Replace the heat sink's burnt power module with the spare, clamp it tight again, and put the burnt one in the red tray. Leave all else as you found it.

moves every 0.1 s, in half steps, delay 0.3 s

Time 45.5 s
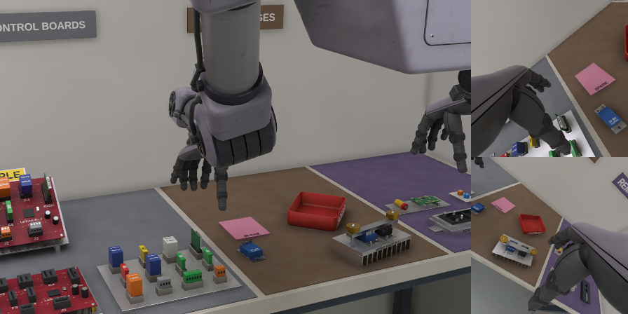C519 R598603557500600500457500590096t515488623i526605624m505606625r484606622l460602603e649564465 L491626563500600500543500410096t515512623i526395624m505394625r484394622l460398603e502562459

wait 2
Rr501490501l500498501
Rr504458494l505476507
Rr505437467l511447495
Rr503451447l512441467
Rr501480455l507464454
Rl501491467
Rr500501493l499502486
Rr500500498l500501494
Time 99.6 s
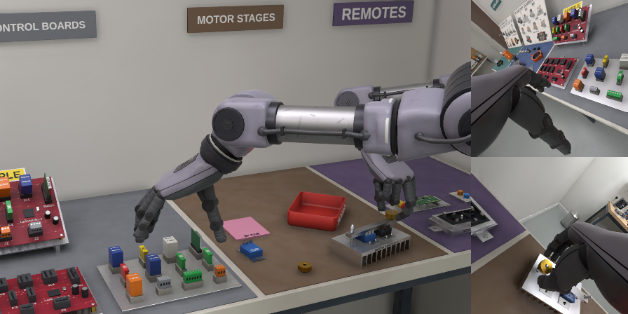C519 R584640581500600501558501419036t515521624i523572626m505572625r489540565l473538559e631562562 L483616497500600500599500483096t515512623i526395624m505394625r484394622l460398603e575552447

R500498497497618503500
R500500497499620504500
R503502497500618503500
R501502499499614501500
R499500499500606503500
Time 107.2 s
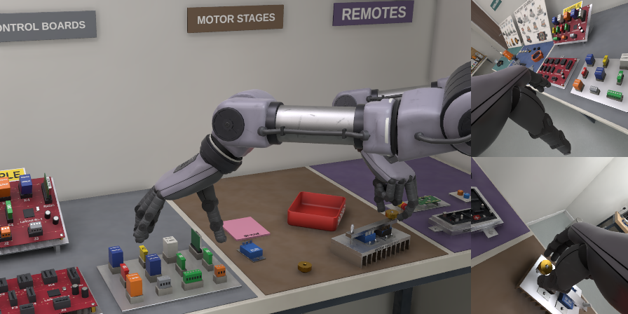C519 R585640581500600500570500429036t515521625i523572626m505572625r489540565l473538559e628563559 L483616497500600500599500483096t515512623i526395624m505394625r484394622l460398603e575552447

R501498499499616501500
R501500496499618501500
R500500497499620501500
R501500499499620501500
R500500500500618503500
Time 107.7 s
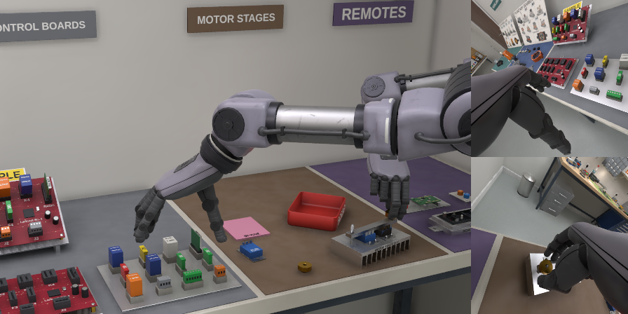C519 R585639581501600501493501400036t515521625i523572626m505572625r489540566l473538559e643556571 L483616497500600500599500483096t515512623i526395624m505394625r484394622l460398603e575552447

R501500499500612503500
R500500497500604503500
R497500497500598503500
R497500497503594503500
R497498497503592503500
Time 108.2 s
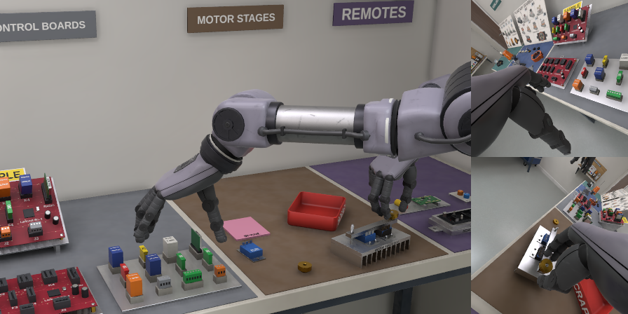C519 R585639581502600500412501453036t515521625i523572626m505572625r489540566l473538559e667547574 L483616497500600500599500483096t515512623i526395624m505394625r484394622l460398603e574552447

R497498497503592503500
R499500499501594501500
R497500500503596500500
R497500500503604500500
R496500499503612500500
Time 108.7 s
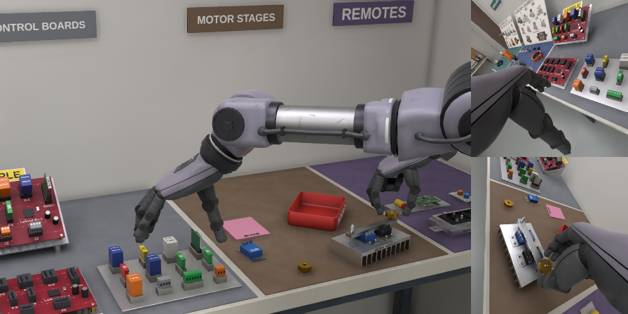C519 R585639580500600498406501534036t515521625i523572626m505572625r489540566l473538559e677554553 L483616497500600500599500483096t515512623i526395624m505394625r484394622l460398603e575552447

R497500500503618500500
R496500501503620500500
R499500501503620497500
R499500501501618499500
R499498501501618499500
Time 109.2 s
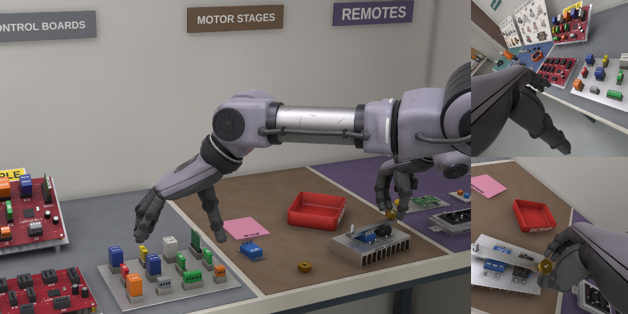C519 R584639581499600498474501596036t515521625i523572626m505572625r489540566l473538559e668564534 L483616497500600500599500483096t515512623i526395624m505394625r484394622l460398603e575552447

R499498501500618497500
R497498500500618497500
R500498500500612497500t500503500i500496500m500498500
R501498501499592496500t500507500i499493500m500495500
R501498501499564496500i499493500m500495500
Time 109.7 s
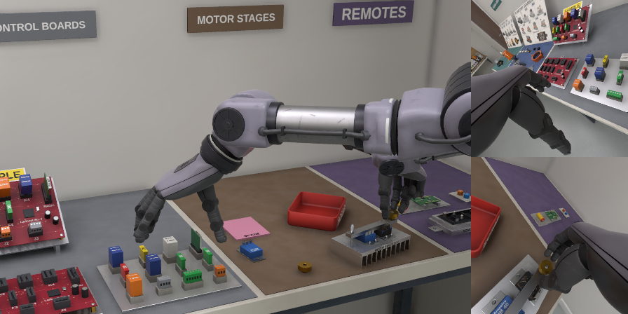C519 R584639581498600500570501572036t515521625i523572626m505572625r489540566l473538559e643570531 L483616497500600500599500483096t515512623i526395624m505394625r484394622l460398603e575552447

R500504500499534499500t500506500i499493500m500495500
R500510497499512499500t500506500i499493500m500495500
Rt500501500i500497500m500495500
R500504500i500498499m500494500
R500502500t501507498i499493498m500498499
